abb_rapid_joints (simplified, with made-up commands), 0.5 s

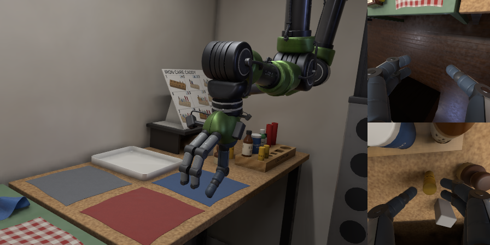R joints -7 0 79 -40 -86 -78, 448 -245 890, 0 0 -100, -1 100 0, 40, tips 0 -29 145, 12 28 147, -12 28 147. L joints 88 -16 115 0 -107 0, 94 553 1002, 2 52 -86, -3 -86 -52, 60, tips 0 39 145, 12 -38 146, -12 -38 146. Torso joints 845. Base. Camera -210 1039 1226, 58 -79 -19, -80 -60 6
T_ROB_R: MoveAbsJ [-7.1,0.5,79.1,-39.6,-86.4,-78.3], v10, fine, tool0;
T_ROB_R: g_MoveTo 39.7;
T_ROB_R: Set_thumb [0.0,-29.0,145.4];
T_ROB_R: Set_index [11.5,27.7,146.7];
T_ROB_R: Set_middle [-11.5,27.8,147.0];
T_ROB_L: MoveAbsJ [87.9,-16.0,114.6,0.1,-107.5,0.1], v10, fine, tool0;
T_ROB_L: g_MoveTo 60.3;
T_ROB_L: Set_thumb [0.0,39.3,145.0];
T_ROB_L: Set_index [11.5,-38.1,146.5];
T_ROB_L: Set_middle [-11.5,-38.1,146.5];
Set_torso [845.0];
Set_base [0.0,0.0,0.0];

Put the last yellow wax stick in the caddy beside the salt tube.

T_ROB_R: MoveAbsJ [-7.1,0.9,76.4,-39.8,-84.5,-76.8], v30, fine, tool0;
T_ROB_R: g_MoveTo 38.0;
T_ROB_R: Set_thumb [0.0,-27.0,145.3];
T_ROB_R: Set_index [11.5,25.8,146.7];
T_ROB_R: Set_middle [-11.5,25.4,147.0];
T_ROB_L: g_MoveTo 60.7;
T_ROB_L: Set_thumb [0.0,39.5,145.0];
T_ROB_L: Set_index [11.5,-37.9,146.5];
T_ROB_L: Set_middle [-11.5,-37.9,146.5];
